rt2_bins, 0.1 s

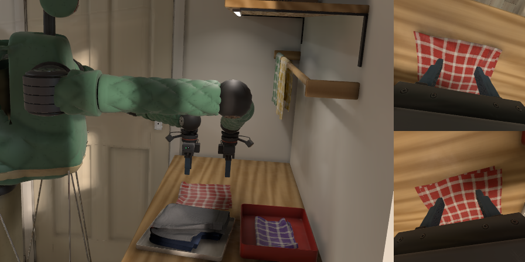R 745 146 916, 0 0 -100, -26 -97 0, 66. L 585 189 915, 0 0 -100, 26 96 0, 66. Base. Camera 251 -1641 1529, 19 95 -23, 98 -18 5

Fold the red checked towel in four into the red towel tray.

0 128 129 123 128 128 128 103 127 128 123 128 128 128 103 128 128 128
